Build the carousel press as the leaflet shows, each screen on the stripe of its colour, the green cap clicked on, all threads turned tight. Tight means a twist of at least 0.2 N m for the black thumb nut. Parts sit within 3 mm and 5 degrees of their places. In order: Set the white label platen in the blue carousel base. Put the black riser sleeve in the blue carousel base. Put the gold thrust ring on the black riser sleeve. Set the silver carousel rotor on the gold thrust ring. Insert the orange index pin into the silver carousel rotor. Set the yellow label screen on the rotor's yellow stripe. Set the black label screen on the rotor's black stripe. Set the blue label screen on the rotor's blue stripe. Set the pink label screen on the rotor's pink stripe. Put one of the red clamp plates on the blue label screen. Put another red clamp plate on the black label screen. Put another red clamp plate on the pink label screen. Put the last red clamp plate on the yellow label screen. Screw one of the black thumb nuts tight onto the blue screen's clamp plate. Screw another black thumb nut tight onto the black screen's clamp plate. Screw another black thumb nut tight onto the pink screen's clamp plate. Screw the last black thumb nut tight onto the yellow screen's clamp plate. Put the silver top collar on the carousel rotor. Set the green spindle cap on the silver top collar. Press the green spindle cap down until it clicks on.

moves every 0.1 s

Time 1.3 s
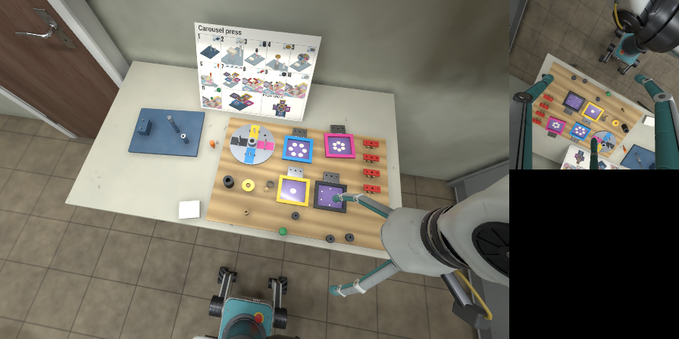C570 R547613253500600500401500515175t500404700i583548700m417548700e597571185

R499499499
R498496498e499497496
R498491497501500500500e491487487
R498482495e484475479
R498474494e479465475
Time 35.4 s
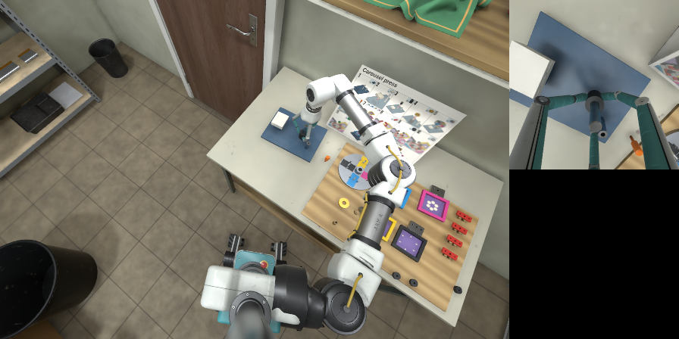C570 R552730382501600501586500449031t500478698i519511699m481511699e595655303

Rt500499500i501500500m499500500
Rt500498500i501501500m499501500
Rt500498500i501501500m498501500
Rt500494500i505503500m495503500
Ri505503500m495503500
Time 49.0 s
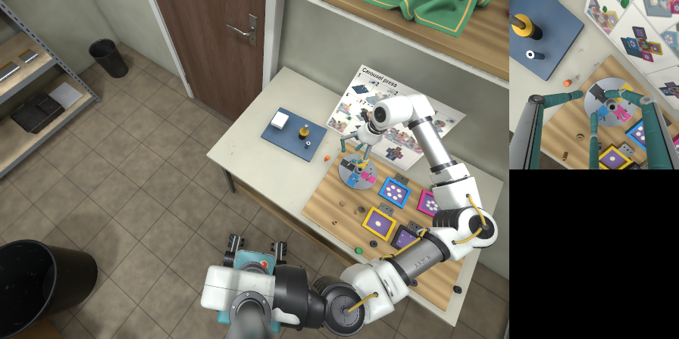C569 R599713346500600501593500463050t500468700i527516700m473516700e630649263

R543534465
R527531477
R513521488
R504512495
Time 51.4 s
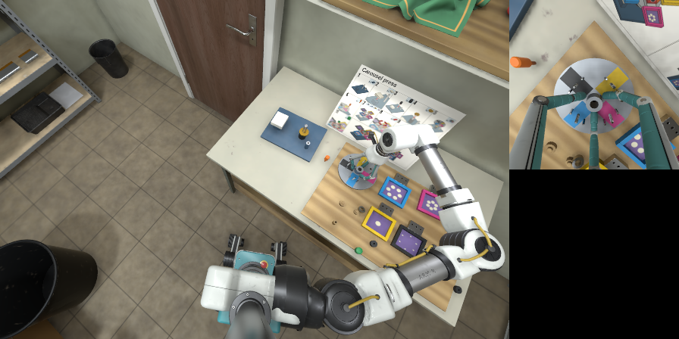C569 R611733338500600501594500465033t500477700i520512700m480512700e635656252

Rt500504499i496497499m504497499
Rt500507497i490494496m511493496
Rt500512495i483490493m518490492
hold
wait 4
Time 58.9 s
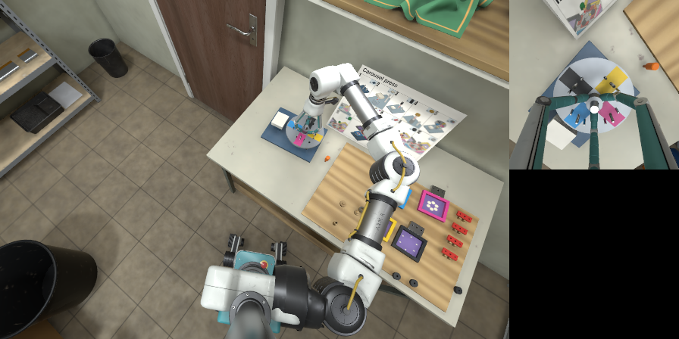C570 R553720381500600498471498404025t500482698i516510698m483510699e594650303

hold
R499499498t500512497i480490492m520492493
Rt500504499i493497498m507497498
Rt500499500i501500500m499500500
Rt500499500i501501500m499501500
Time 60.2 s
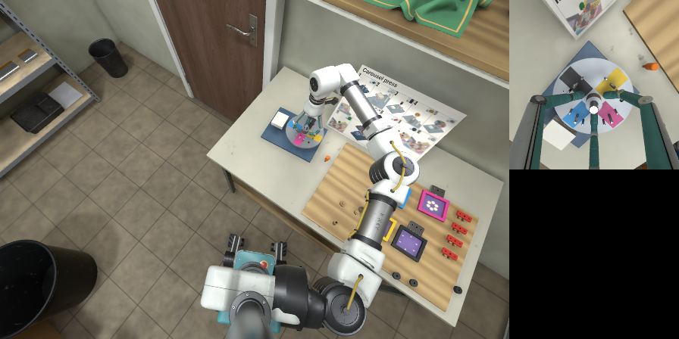C570 R553719381501600498471498404042t500472699i523513699m476514699e593650303

R499476499t500502500i499499500m501499500
R499460498t500505499i495497499m506497499
R505451490t500499501i503502502m498501501
R516451476
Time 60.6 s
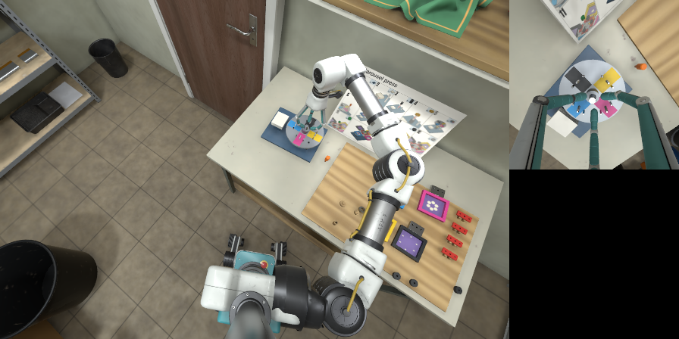C570 R553709380501600498471498404032t500477699i519511698m482511699e594645302

R528469463t500499501
R537496453501500500500
R540521447
R541536446501500500500
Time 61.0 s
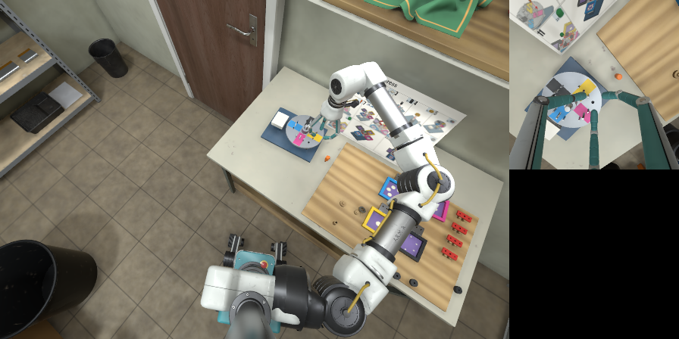C570 R564705368501600499471500404036t500476700i521512700m479512699e609644292

R538541450
R532543457
R522539468500500500500e524516470
R513531480
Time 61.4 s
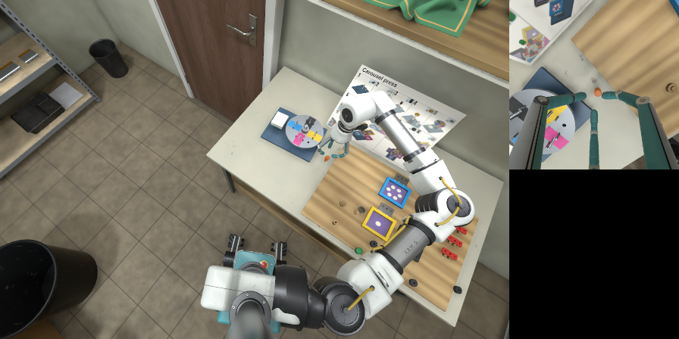C570 R576720352501600500471500404036t500476700i521512700m479512699e621651278

R506520490
R501510496
hold
hold
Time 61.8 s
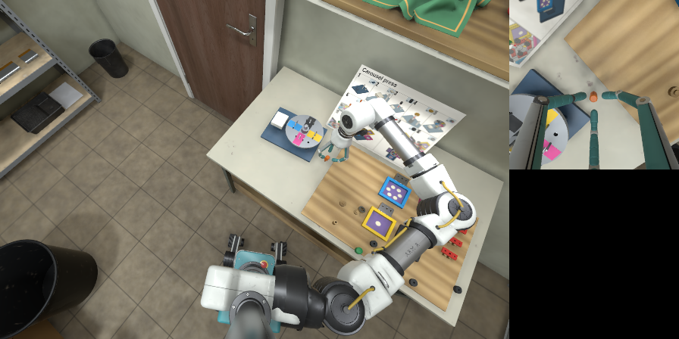C570 R577725351501600500471500404036t500476700i521512700m479512699e623652275

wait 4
R500504500
R500510501
R501516500
R500517500
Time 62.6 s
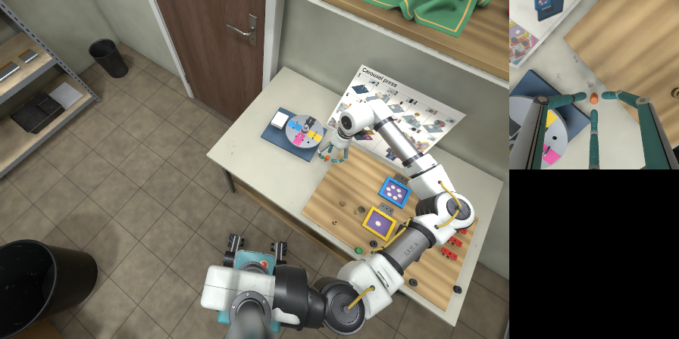C570 R577727352501600500471500404036t500476700i521512700m479512699e623653275

R500512499
R499505499
hold
hold
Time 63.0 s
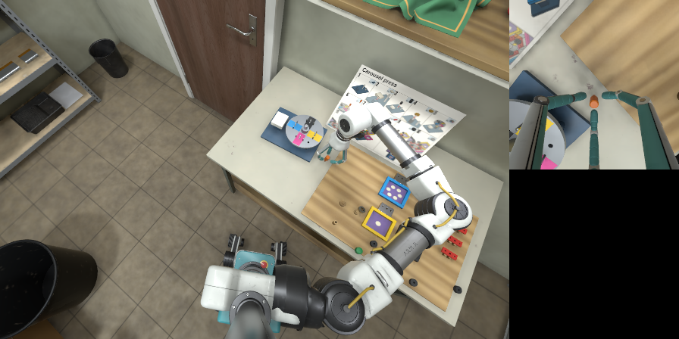C570 R577731351501600500471500404036t500476700i521512700m479512699e623655275

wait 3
Rt500506500i495497500m504498500
hold
Rt500506500i495497500m504497500
Rt500506500i495497500m504497500
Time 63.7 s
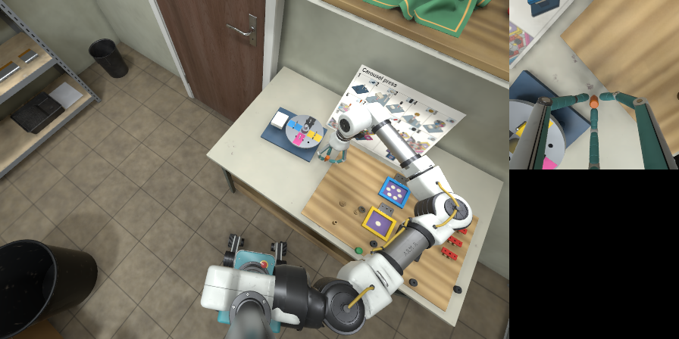C570 R577731351501600500471500404025t500482700i516509700m483510699e623655275

Rt500506500i495497500m504498500
Rt500506500i495497500m504498500
Rt500506500i495497500m504498500
Rt500502499i497498499m502499499
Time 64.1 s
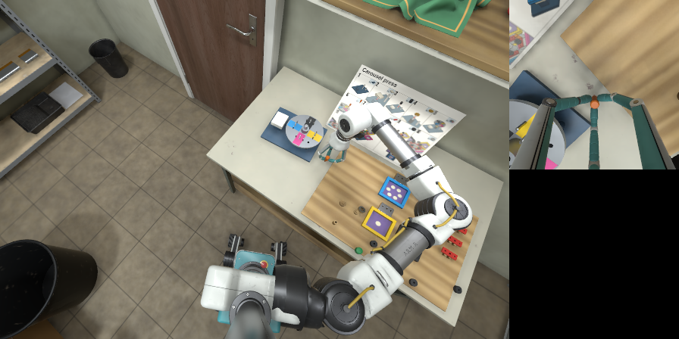C570 R577731352501600500471500404016t500488700i512507700m486508700e623655275

Rt500506497i491495496m508495497
Rt500509496i486492494m513492495
Rt500511496i485492494m514492495
Rm514492494
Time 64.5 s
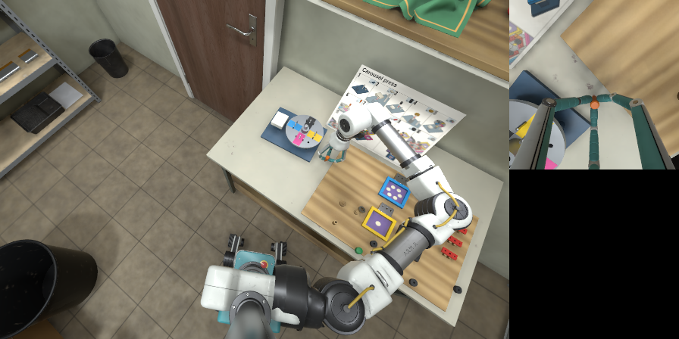C570 R577731351501600500471500404013t500489699i511506700m487508699e623655275

hold
Rm514492494
hold
hold
R499492500
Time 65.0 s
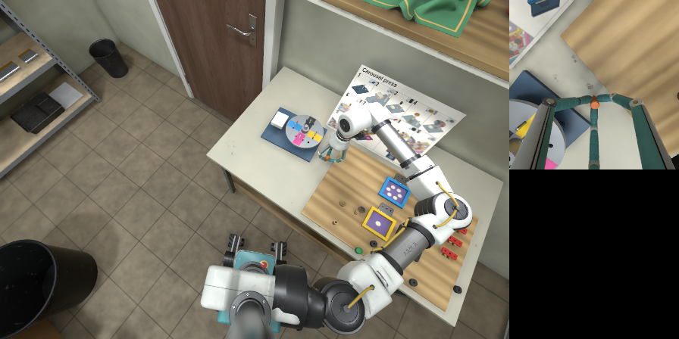C570 R577731351501600500471500404013t500489699i511506700m487508699e623655275

R497483501
R491466505500497500500
R482454511500491500500
R470448520500474500500
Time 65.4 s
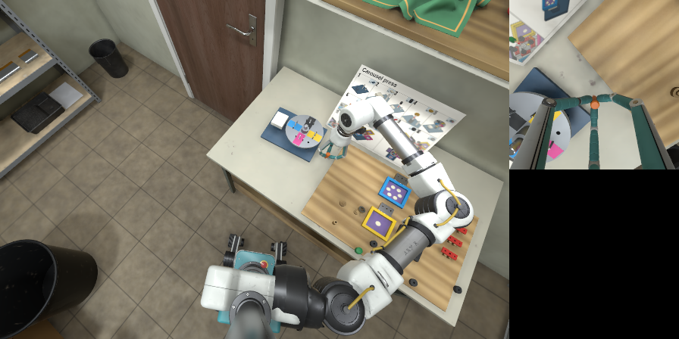C570 R575722353500600500474500403013t500489699i511506700m487508699e622652277

R459451529500459500500
R453463533500457500500e463483541
R453478533500465500500e462488539
R464495524500479500500
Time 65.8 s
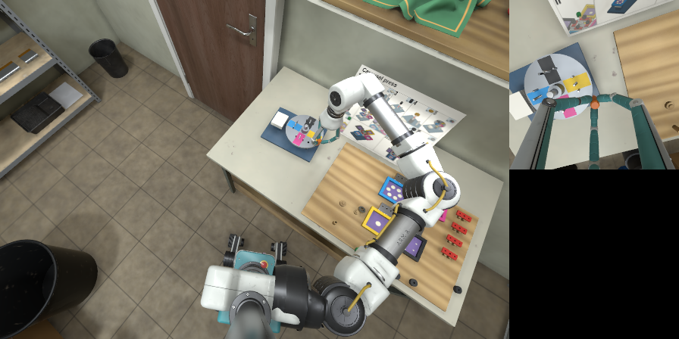C570 R563710362500600500513500401013t500489699i511506700m487508699e611646290

R478506515
R491509506
hold
R499501499501500500500
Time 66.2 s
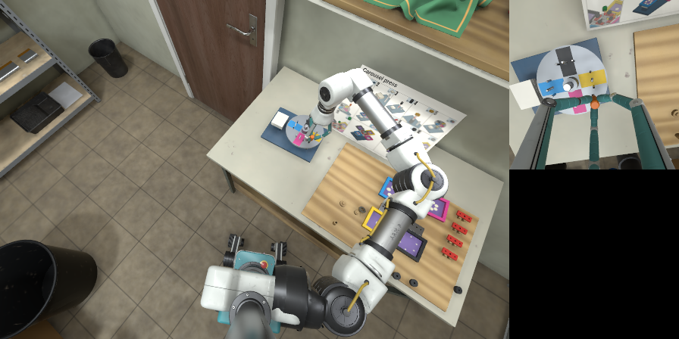C570 R557711367500600500526500403013t500489699i511506700m487508699e607646293

hold
R499499499
hold
hold
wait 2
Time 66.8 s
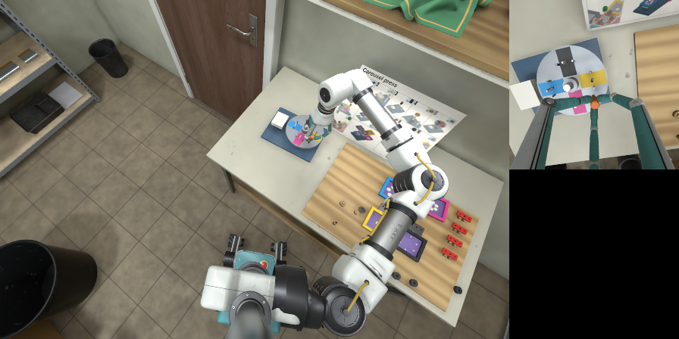C570 R557712367500600500526500403013t500489699i511506700m487508699e607646293

R497500500497500498500
R495502501495500497500
R495503501
R496504501t500509497i485493494
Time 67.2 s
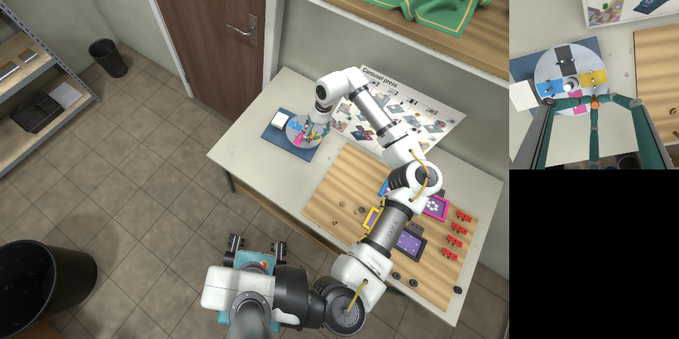C570 R556712367502600496526496403013t500489699i511506700m487508699e604646296

R499504499
R499505499
R500505499
R501504499
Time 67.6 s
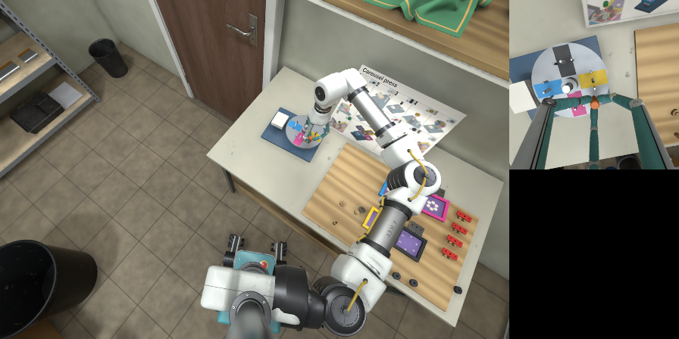C570 R556714367503600496526495403013t500489699i511506700m487507699e604647296

R501504499
R500504499
R499505499
R499505499
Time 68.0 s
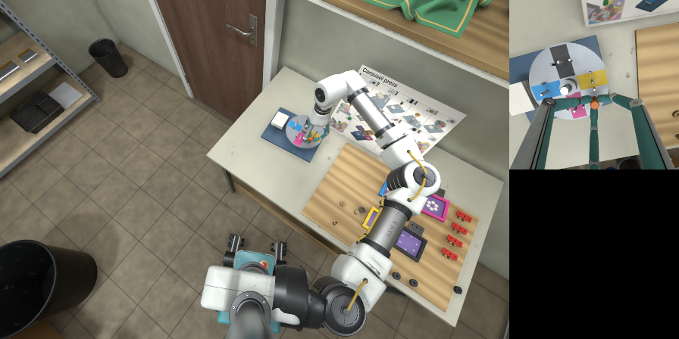C570 R556716367503600496526495403013t500489699i511506700m487507699e604648296

R499505499
R499505499
R499505499
R499504499
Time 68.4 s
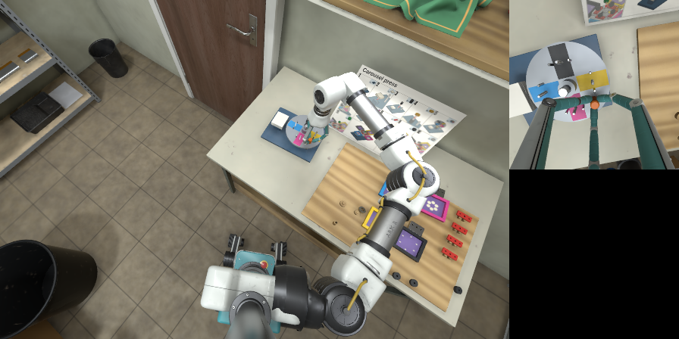C570 R556718367503600496526495403013t500489699i511506700m487507699e604649296

Rm515493495
R499501499
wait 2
R499498499t500504499i492496497m507496498
Rt500499500i500500501m500500501
R499497499i501501500m499500500
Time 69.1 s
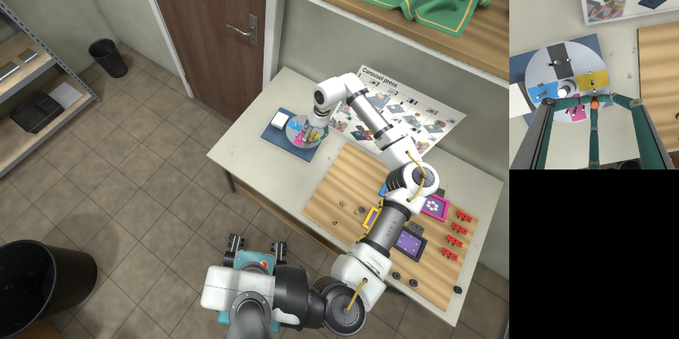C570 R556719367503600496526495403014t500488699i511507700m486508700e604649296

R499498499t500499500i501501500m499501500
Rt500498500i502501499m499501499
Rt500497500m498501500
Rt500494500i505503500m495503500
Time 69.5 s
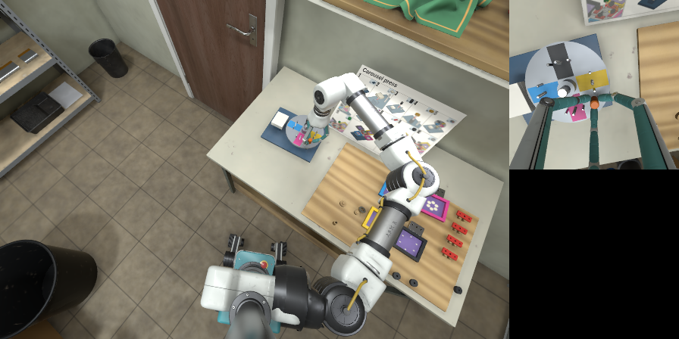C570 R556719367503600496526495403020t500485699i514508699m484509699e604649296

Rt500494500m497502500
Rm499500500
R499494499t500496500i504502500m498501500
R499487499t500491500i508504500m494504500
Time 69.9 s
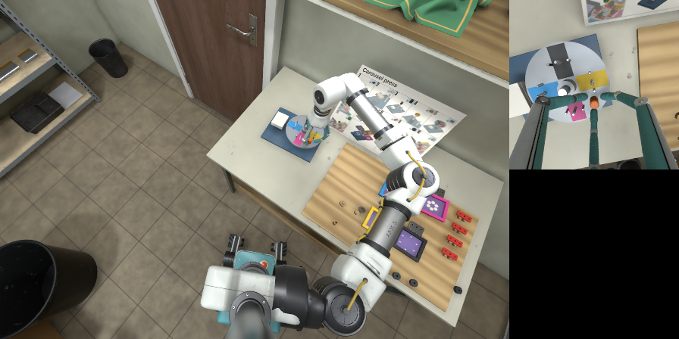C570 R556718367503600496526495403030t500479699i518511700m481511699e604649296

R500472498t500486500i512507500m489507500
R501454496t500484500i514508500m486508500
R510445485t500484500i515508500m485508500
R525448469t500484500i515508500m485509500
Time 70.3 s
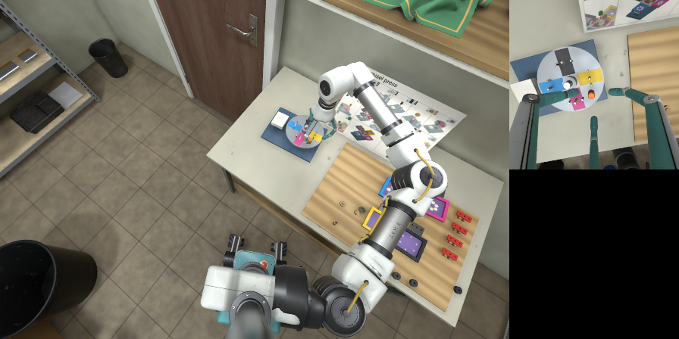C570 R559704365503600496526496403073t500457699i537521700m463521700e605644294

R540467452500499500500t500483500i515509500m485509500
R550490442500498500500t500484500i514509500m485509500
R554509438500496500500
R555519436500496500500e550513431
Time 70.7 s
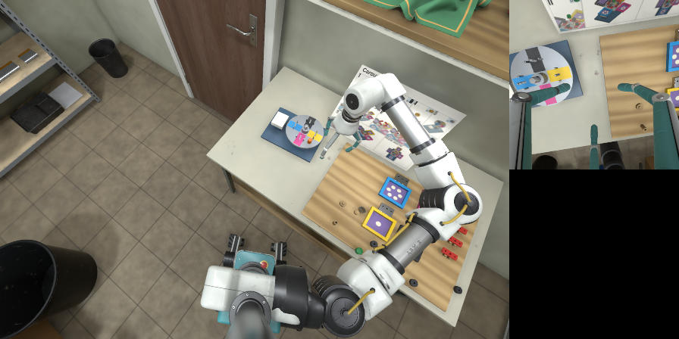C570 R573700350503600497528497404109t500439699i552530700m447531700e620643279

R555523436500495501500
R554523436500495501500
R554523436500494501500
R554523436500494501500
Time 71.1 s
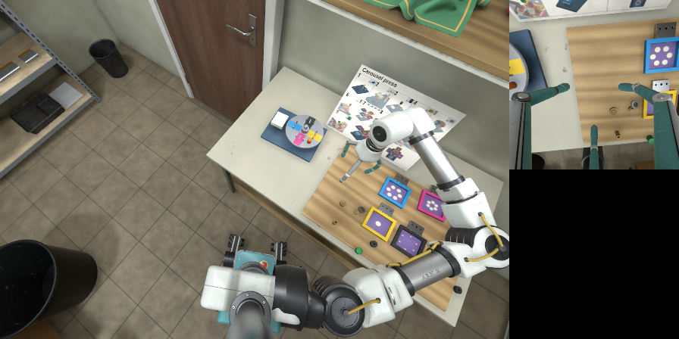C569 R593709327502600498534498406111t500438699i553531700m446531700e634648254

R554523436501495501500
R555522435501495500500
R555523436501495500500
R555523436500495500500
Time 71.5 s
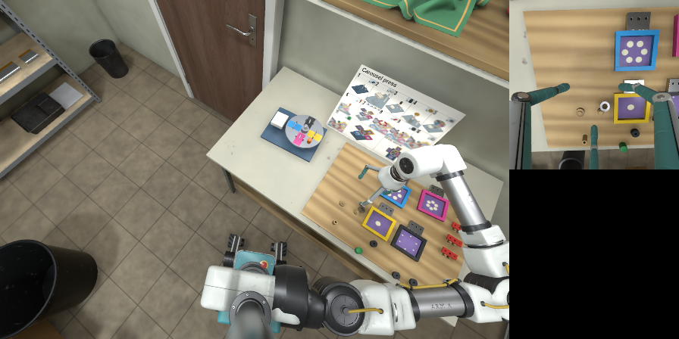C569 R612717306501600500540500408111t500438699i553531700m446531700e640652226

R552526439
R547529444500498500500
R537530456
R523527471500499500500e494504467
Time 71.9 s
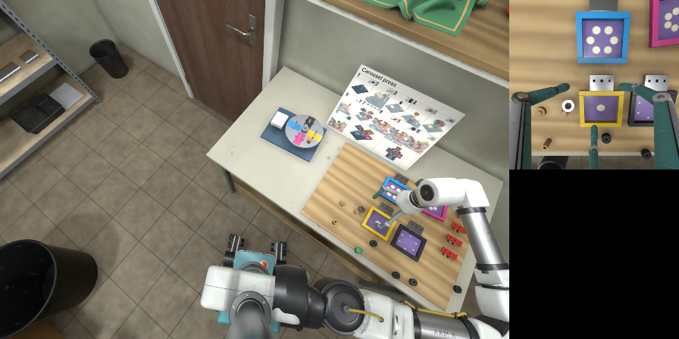C569 R627727290500600500542500409111t500438699i553531700m446531700e638654203

R511520485
hold
R501504498
hold
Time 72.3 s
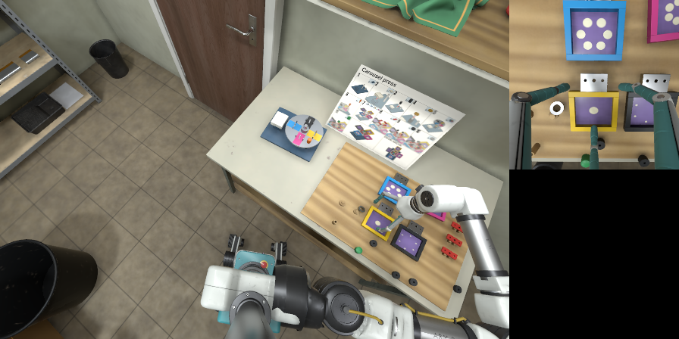C569 R629731287500600500542500409111t500438699i553531700m446531700e637655199

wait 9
R499498500
hold
hold
Rt500515500i487492500m490506500
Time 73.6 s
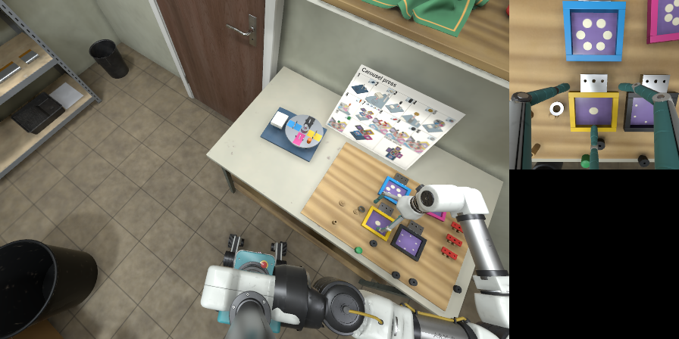C569 R629731288500600500542500409111t500439699i553531700m446532700e637655199

Rm493504501
Rm494503501
Rm495503501
Rm494503500
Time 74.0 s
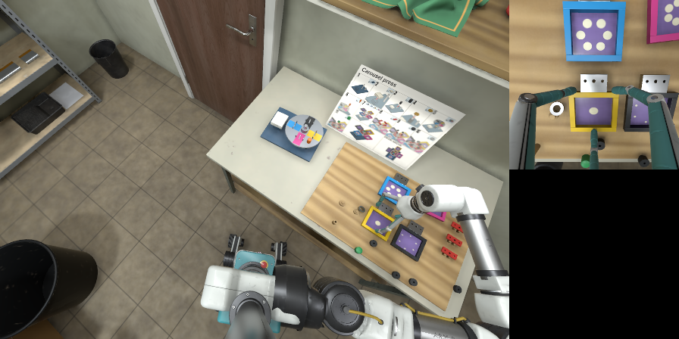C569 R629731288500600500542500409100t500453699i541523700m435538701e637655199

Rm494503500
Rm494503500
Rm495503500
Rm495503500
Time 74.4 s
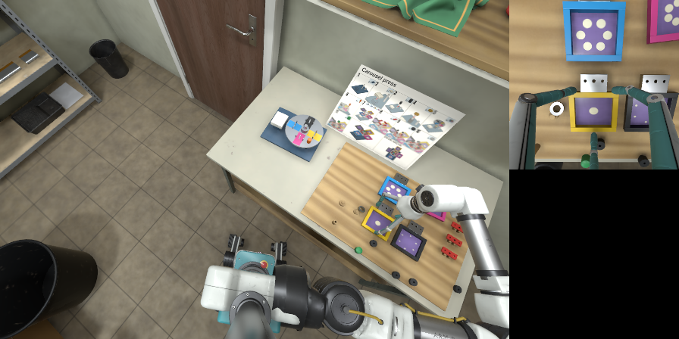C569 R629731288500600500542500409105t500453699i541523700m428541701e637655199

Rm495503500
Rm495503500
Rm495503499
Rm494504499
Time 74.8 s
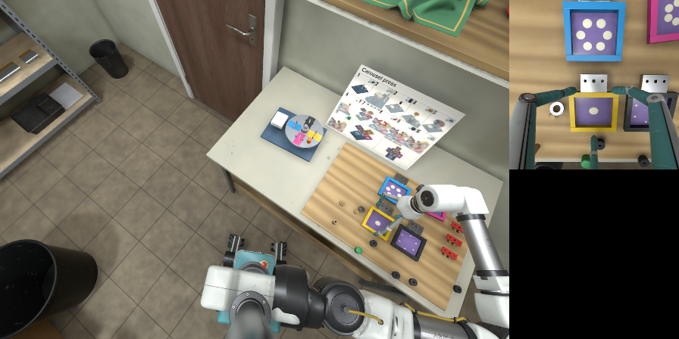C569 R629731288500600500542500409110t500453699i541523700m421545700e637655199

Rm495503499
R499500500
R499502501
R499504501500501500500
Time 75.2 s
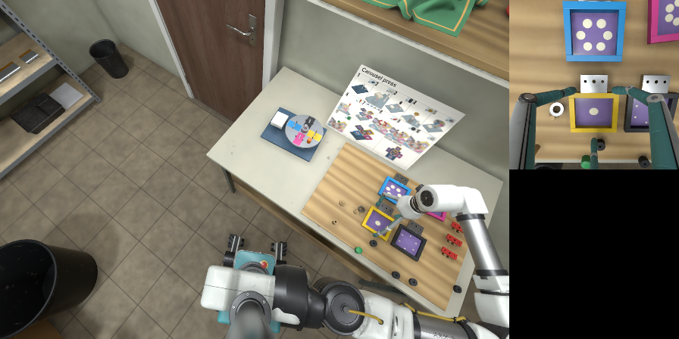C569 R629732288500600500542500409114t500453699i541523700m417548700e637655199

R499505500
R499505499
R499505499
R498505499
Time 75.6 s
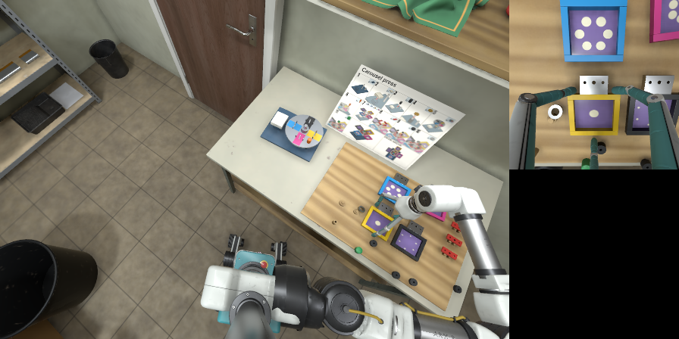C569 R629734288500600500541500409114t500453699i541523700m417548700e637655199

R498505500
R498505499
R499505499
R499505499
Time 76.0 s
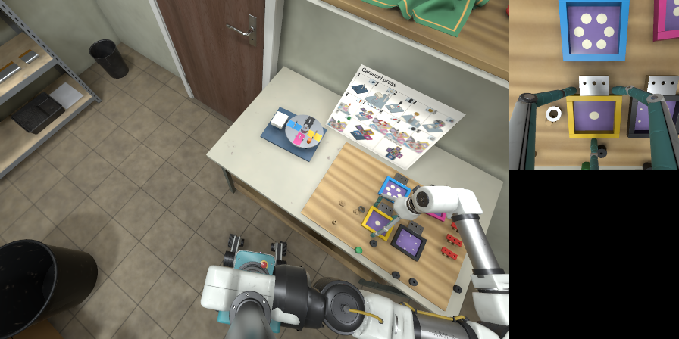C569 R629736288500600500542500409114t500453699i540523700m417548700e637655199

R499505500
R499498500i501500500
Ri501500500
R499498499t500499501
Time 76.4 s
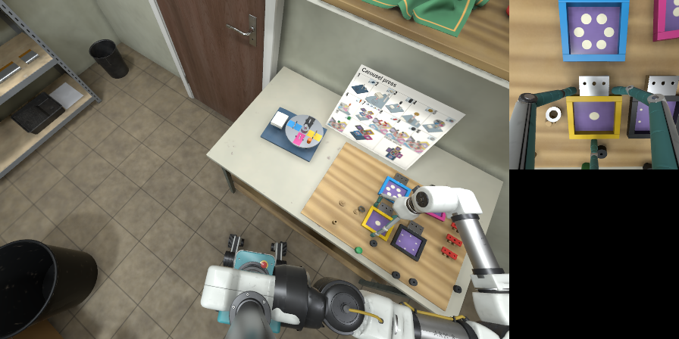C569 R629736288501600500541500409113t500453699i540524699m417548700e637655200

Rt500499501i502500500
Ri501500500
Rt500499500
Rt500502499i488493500m503498499
Rt500517498
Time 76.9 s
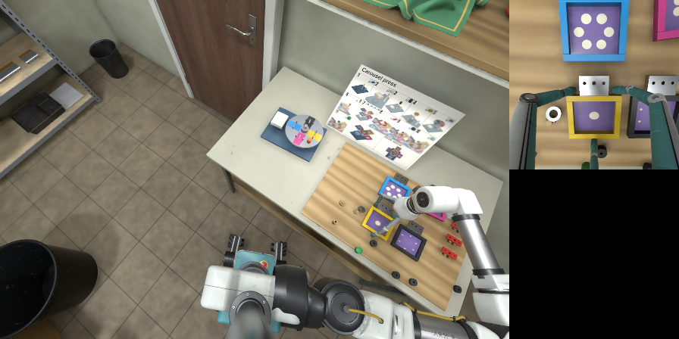C569 R629736288500600500542500409111t500453700i539522699m418547699e637655199

Rt500517499i490495500m504498500
Ri489495500m507496501
Ri487493499m508495501
Ri486491498m508495502
Rt500507499i484489497
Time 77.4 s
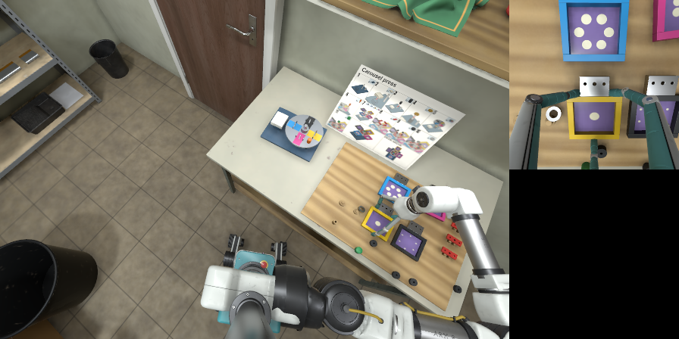C569 R629736288501600500542500409098t500463700i532519700m420546698e637655199

Ri484488497
Ri485487496
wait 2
Rt500506499i493496498m510495503
Rt500512498i486492497m517491505
R499499500t500516496i480488494m524487505
Ri479487494m523487505
hold
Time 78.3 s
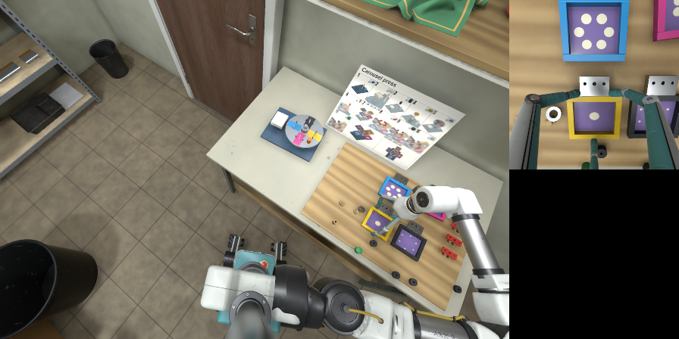C569 R629736288500600500542500409096t500464699i532519700m422545699e637655199

Rt500515497i480488495
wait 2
R498495500
R498490501
R495480505
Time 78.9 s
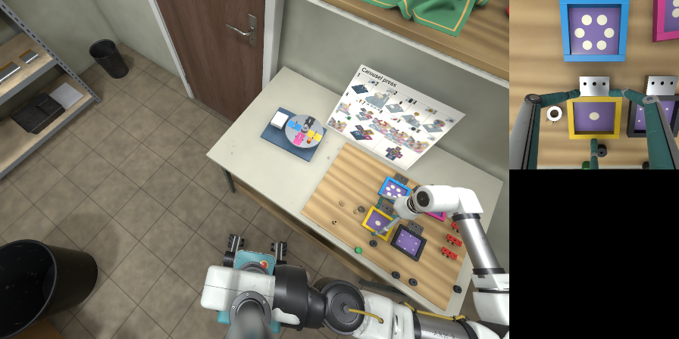C569 R629735288500600500542500409096t500464699i532519700m422545699e637655200

R490472512501499500500
R480466526500496500500
R470466540500491500500
R462471551500481499500
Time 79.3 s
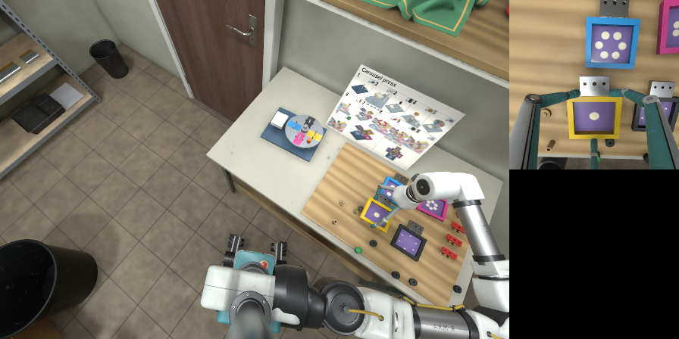C569 R622725297500600500547500412096t500464699i532519700m422545699e638654207

R458476557500471500500
R456480559500462500500i480487495m521488505
R456482560500456500500
R456483561500453500500e491491573
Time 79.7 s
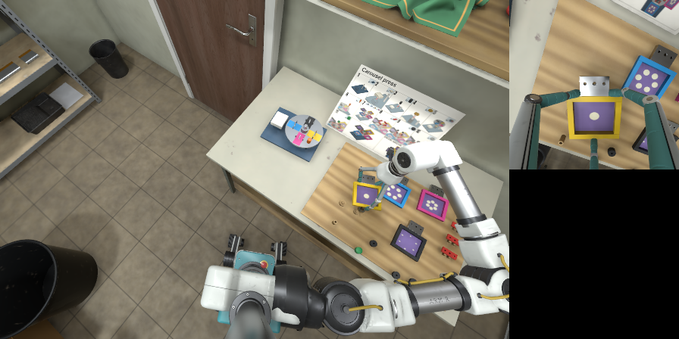C569 R608719317500600500579500439096t500464699i532519700m422545699e639653230

R456483561500452500500e487492571
R456482560501452500500e482491570
R456483560501451500500e478493567
R456483560501451500500e474492565
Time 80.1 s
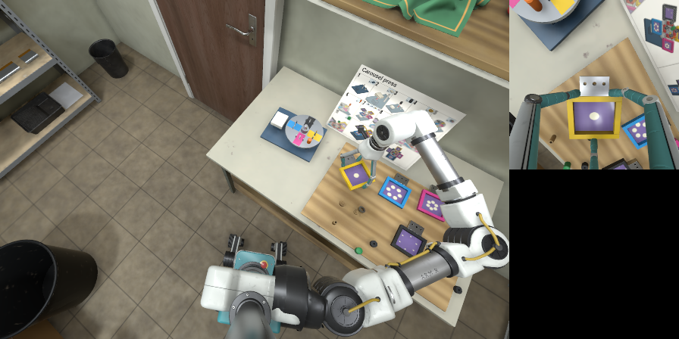C570 R594714336500600499600500490096t500464699i532519700m422545699e634650254

R456483560501452500500
R456483560501457500500
R457484560501463500500
R458488558501473500500
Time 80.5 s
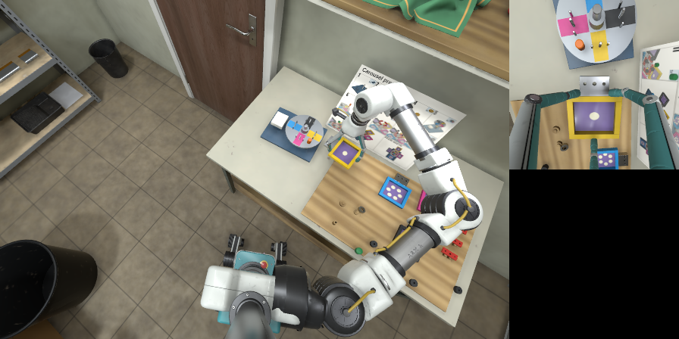C570 R580709356500600499593500538096t500464699i532519700m422545699e622647275

R460495553501482499500
R469504540
R480510525501496500500
R491508511
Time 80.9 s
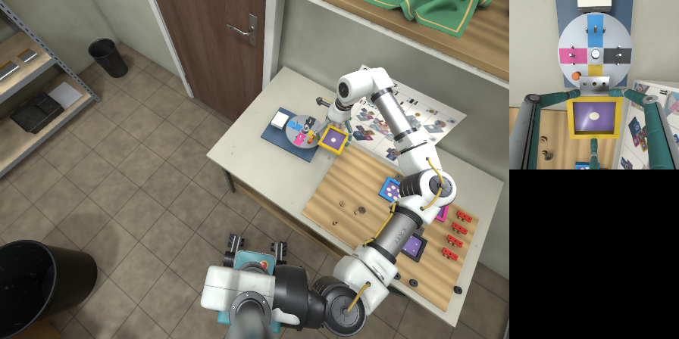C570 R572710368501600499588500548096t500464699i532519700m422545699e611647289

R497504504
Rm520489504
hold
hold
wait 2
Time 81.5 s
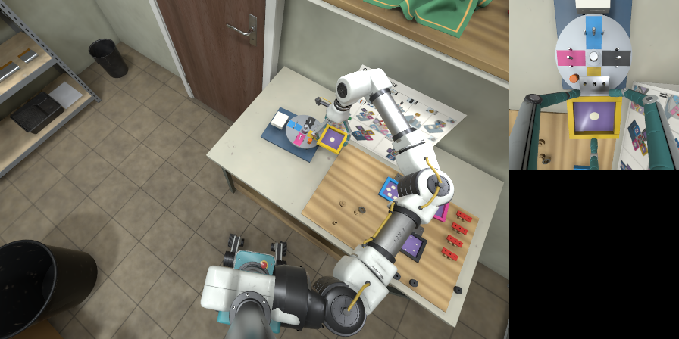C570 R571712370500600500588500548096t500464699i532519700m422545699e610647290

hold
hold
hold
hold
R499497498
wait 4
R499499498
R499500497501500499500
